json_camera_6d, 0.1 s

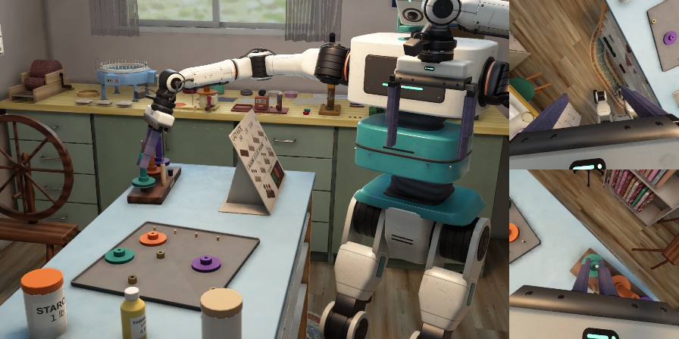R -334 -19 1765, -35 93 13, -46 -29 84, 18. L 328 -45 1139, -1 95 32, -81 -20 55, 128. Base. Camera 1419, 1 -95 -32
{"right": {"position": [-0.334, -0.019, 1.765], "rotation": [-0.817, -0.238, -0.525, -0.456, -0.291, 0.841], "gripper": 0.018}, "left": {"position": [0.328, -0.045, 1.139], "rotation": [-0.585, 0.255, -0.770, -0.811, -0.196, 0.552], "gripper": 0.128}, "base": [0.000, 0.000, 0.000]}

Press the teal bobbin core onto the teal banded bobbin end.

{"right": {"position": [-0.333, -0.018, 1.768], "rotation": [-0.827, -0.235, -0.510, -0.440, -0.292, 0.849], "gripper": 0.000}, "left": {"position": [0.327, -0.046, 1.138], "rotation": [-0.585, 0.255, -0.770, -0.811, -0.195, 0.552], "gripper": 0.128}, "base": [0.000, 0.000, -0.001]}
